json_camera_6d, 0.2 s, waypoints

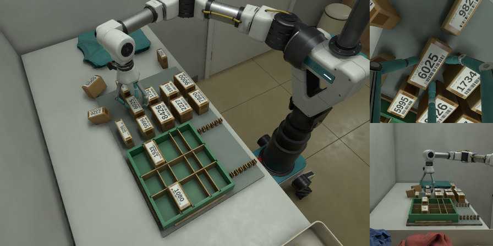R -204 -82 1037, 1 58 82, 85 -44 30, 56, tips 0 -33 201, 30 19 201, -30 19 200. Base. Camera 875, -1 -57 -82
{"arm": {"position": [-0.204, -0.082, 1.037], "rotation": [-0.529, -0.691, 0.493, 0.849, -0.438, 0.297], "gripper": 0.056, "thumb": [0.000, -0.033, 0.201], "index": [0.030, 0.019, 0.201], "middle": [-0.030, 0.019, 0.200]}, "base": [0.000, 0.000, 0.000]}

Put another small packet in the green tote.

{"arm": {"position": [-0.205, -0.094, 1.020], "rotation": [-0.529, -0.690, 0.494, 0.849, -0.439, 0.295], "gripper": 0.041, "thumb": [0.000, -0.008, 0.195], "index": [0.016, 0.001, 0.196], "middle": [-0.016, 0.002, 0.196]}, "base": [0.000, 0.000, 0.000]}
